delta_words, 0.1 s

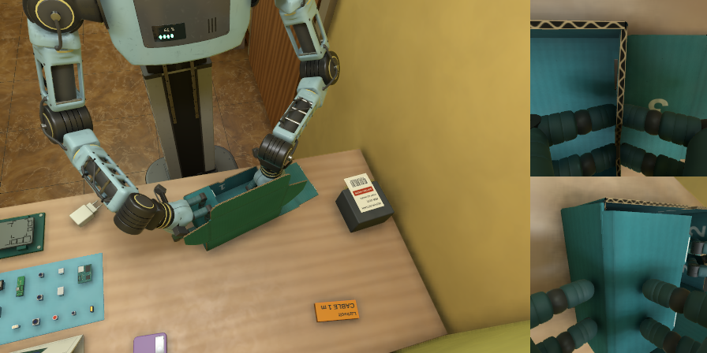R -79 851 363, 55 77 31, 67 -63 38, 35, tips 19 -25 110, 19 25 110, -19 25 110, -19 -26 110. L 101 891 469, 2 100 -1, 87 -1 49, 0, tips 19 6 107, 19 -7 107, -19 -6 107, -19 6 107. Base. Camera 915, 9 86 51, 99 -11 0

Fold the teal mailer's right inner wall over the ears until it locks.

R down 9 tipnear 6 tipleft 10 open 1t500500500i500501501m500501501r500499501 L down 2 tipaway 0t500490493i500515487m500515486r500484486 B500500500
